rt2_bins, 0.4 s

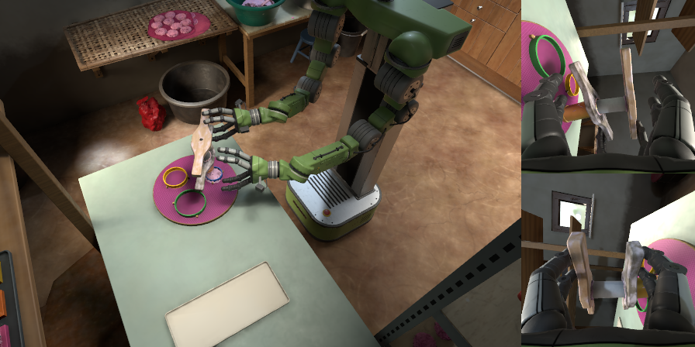R 652 -76 192, 96 -29 -6, -11 -16 -98, 92, tips 19 -55 150, 18 52 149, -18 54 150, -18 -58 149. L 691 109 173, 87 -50 -2, -4 -10 99, 126, tips 19 73 147, 18 -73 146, -18 -74 146, -18 74 146. Base. Camera 921 764 1071, -30 -52 -80, -87 49 0

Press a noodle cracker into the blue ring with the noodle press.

0 126 123 123 152 127 140 100 128 128 128 128 128 128 128 127 128 128 127 128 132 133 116 112 137 126 0 128 128 128 128 128 128 128 128 128 128 128 128 128 128 128
